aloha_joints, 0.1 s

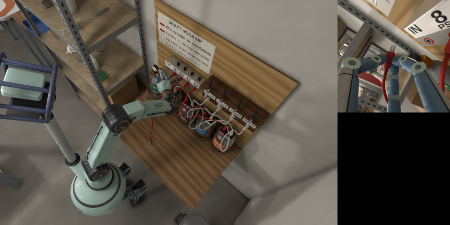R joints 12 19 99 105 76 46, 597 112 428, 53 85 2, 8 -3 -100, 5, tips 0 -22 144, 5 1 147, -4 3 146. Torso joints 227. Base. Camera 4 -505 1444, 36 33 -87, 68 -74 0
[0.211, 0.325, 1.726, 1.827, 1.323, 0.806, 0.04, 0.000, -0.022, 0.144, 0.005, 0.001, 0.147, -0.004, 0.003, 0.146, 0.227, 0.000, 0.000, 0.000]

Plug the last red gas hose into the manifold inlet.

[0.184, 0.405, 1.713, 1.869, 1.292, 0.789, 0.26, 0.000, 0.006, 0.129, -0.033, -0.019, 0.108, 0.032, -0.018, 0.109, 0.227, 0.000, 0.000, 0.000]
